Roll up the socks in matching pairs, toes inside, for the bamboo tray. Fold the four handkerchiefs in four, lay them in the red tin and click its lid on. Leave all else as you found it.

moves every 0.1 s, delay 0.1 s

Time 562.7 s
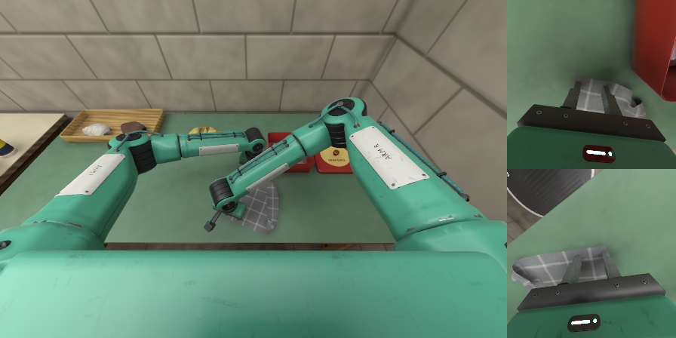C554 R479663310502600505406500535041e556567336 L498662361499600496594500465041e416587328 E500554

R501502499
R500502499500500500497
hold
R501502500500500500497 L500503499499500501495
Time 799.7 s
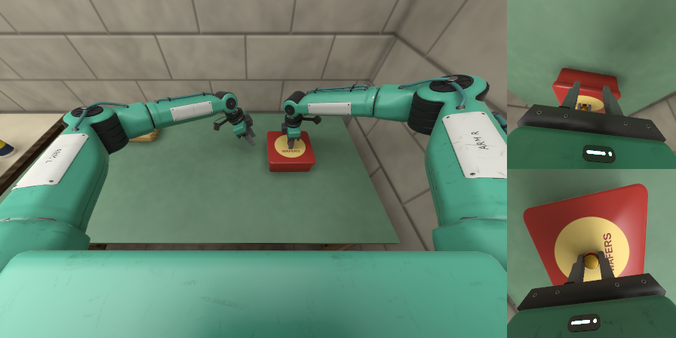C554 R541644389509600500502500400027e599550330 L498635390547588501499500600044e404568329 E500554

R500500499
hold
L500499499500500500503
hold
R500500499501500500511
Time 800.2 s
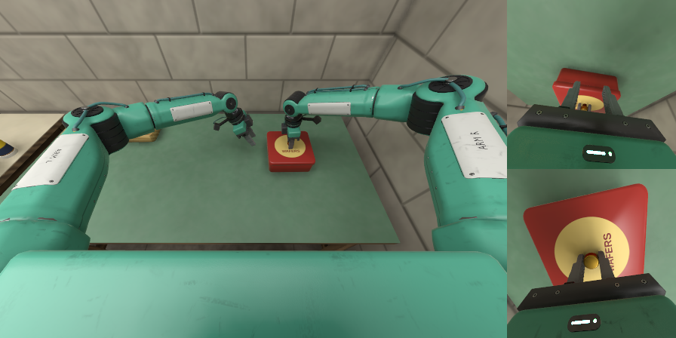C554 R541644389509600500502500400027e599550330 L498635390547588501499500600046e404568329 E500554

hold
hold
hold
hold
hold
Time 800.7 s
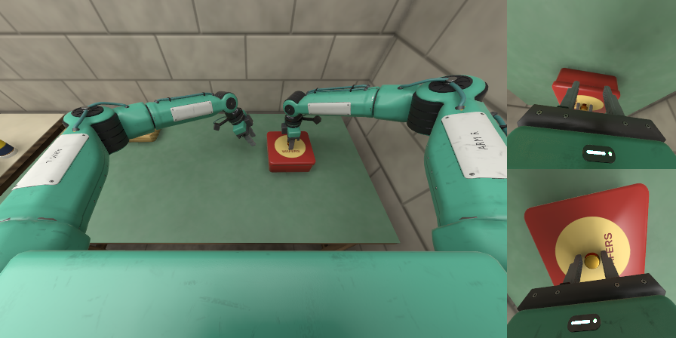C554 R541644389509600500502500400038e599550330 L499635390547588501499500600047e404568329 E500554

R500500499500500500519 L500499499500500500503
hold
hold
hold
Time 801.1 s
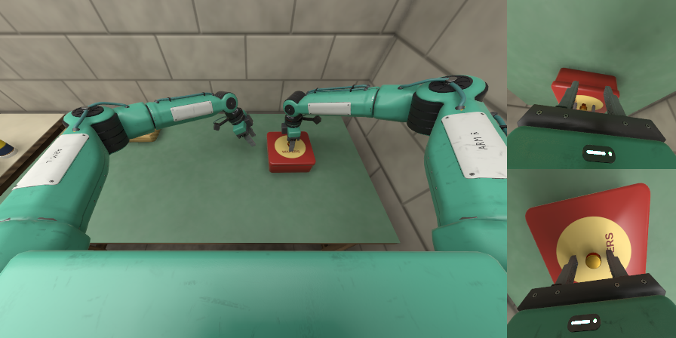C554 R541644389509600500502500400056e599550330 L499635390547588501499500600050e404568329 E500554

L499499498500500500503
R500497498 L499498498
R500493498501500500504 L498497497
R500487499e498493501 L497495495
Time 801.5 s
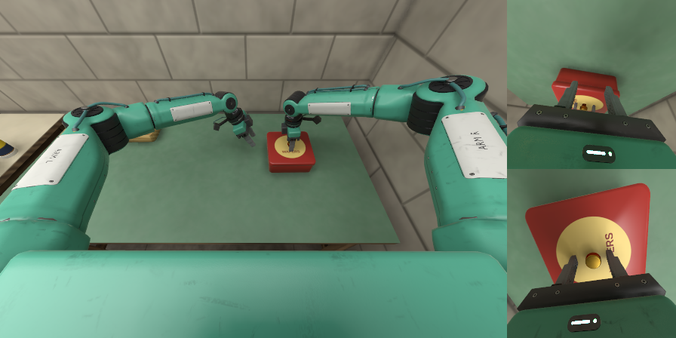C554 R541644389509600500502500400056e599550330 L498635390547588501499500600053e404568329 E500554

R500482499500500500503e499491500 L496493492501500500505
R499479499e500490499 L495492491
R499478498 L494492490500500500500
R499479499 L494492489
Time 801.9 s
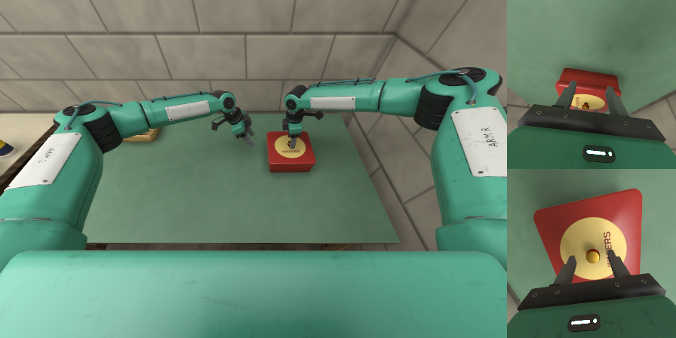C554 R542638389509600500502500400062e601546329 L497632388547588502499499600058e401566328 E500554

R500481498500500500503 L493491488500500500504
R501483494 L491491484500500501500
R503484489500501500500 L488490481
R505485482500503500500 L484490475500500503500
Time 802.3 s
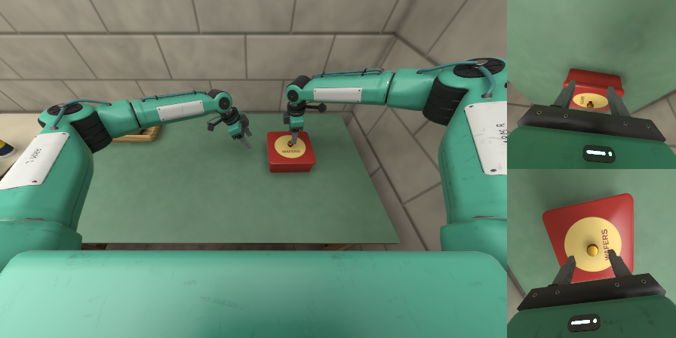C554 R541630388509600501502500400065e602542328 L494629383547588501499499600062e395564326 E500554

R506485475500503500500e514488491 L481489470500500504500e480486490
R508485468500504500500e519486488 L477488465500500505500e476483488
R509486464500504500503e521488486 L475487461499500506504e476484486
R510487461500505501500e523490484 L474488460499501507500e477485484
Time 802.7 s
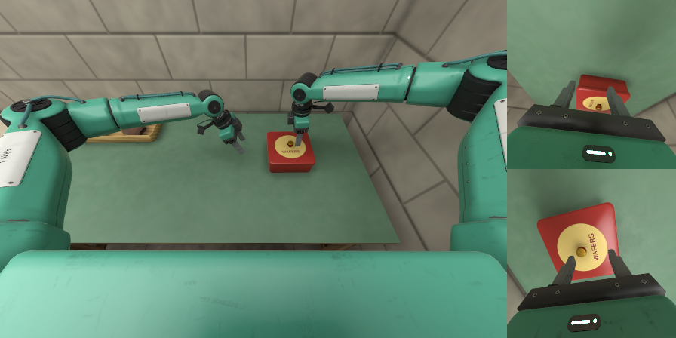C554 R544624379509600500498501400065e610536324 L486625371542591502498499600062e385558321 E500554

R510487460500505501500 L473488459499501507505e476485484
R511487460500505501500 L473488460500500507500
R510489461500505500500 L474489462499500507500
R509490464500505500500 L477491466499500506500
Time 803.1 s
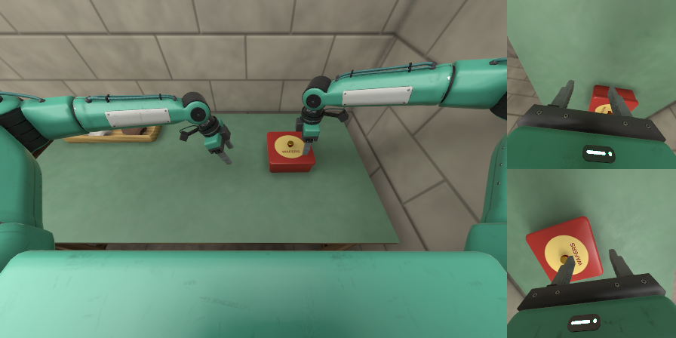C554 R549618363508600501491501400068e620532316 L475620354533594501499499600067e375551314 E500554

R508492468499504500503 L480492470499500506503
R506493476499503500500 L484493476500500505500
R505495483e508495492 L489494483500501503500
R502497490500501500500 L494497491
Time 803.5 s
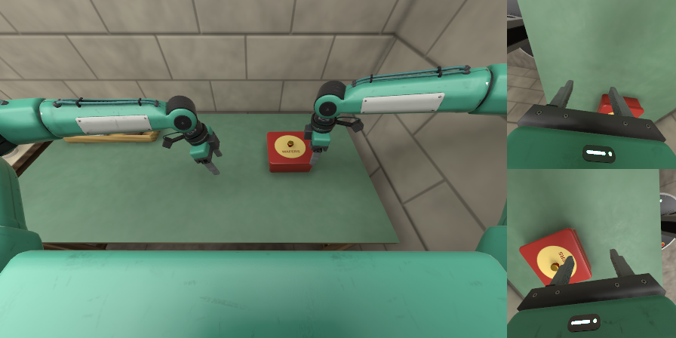C554 R552615350507600500485501401071e628530310 L467617342526597501499499600070e368548308 E500554

L498499496
hold
hold
hold
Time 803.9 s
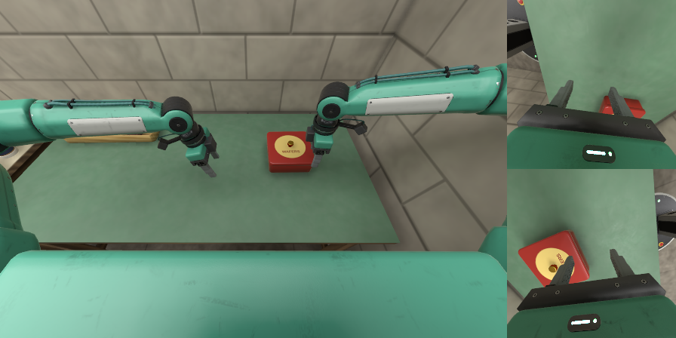C554 R553614348507600500484501401071e629529309 L465616339525597500499500600070e367548307 E500554

hold
hold
hold
L501500499
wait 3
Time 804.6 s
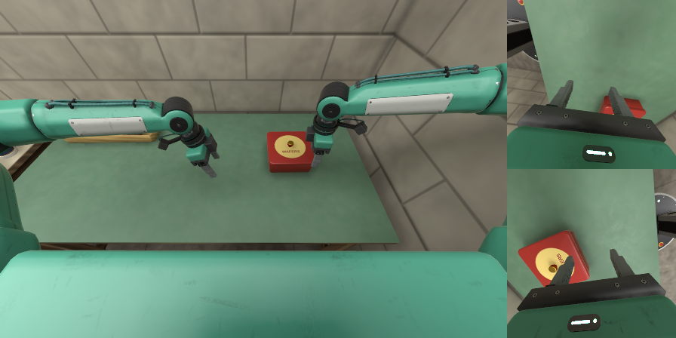C554 R553614348507600500484501401071e629529309 L466616339525597500499500600070e367548307 E500554

hold
hold
hold
hold
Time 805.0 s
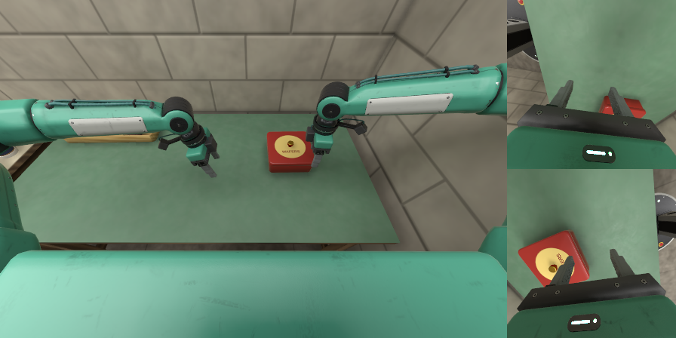C554 R553614348507600500484501401071e629529309 L466616339525597500499500600070e367548307 E500554

hold
hold
hold
hold
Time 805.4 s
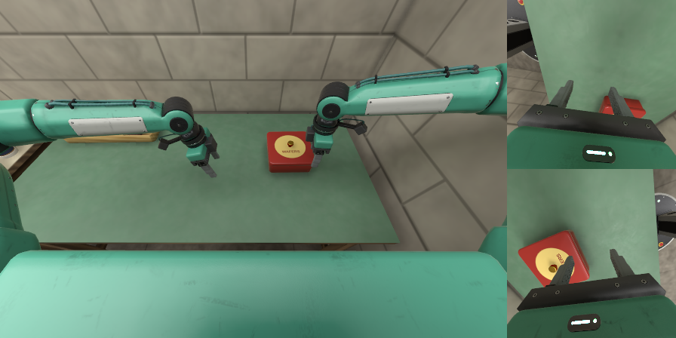C554 R553614348507600500484501401071e629529309 L466616339525597500499500600070e367548307 E500554

done
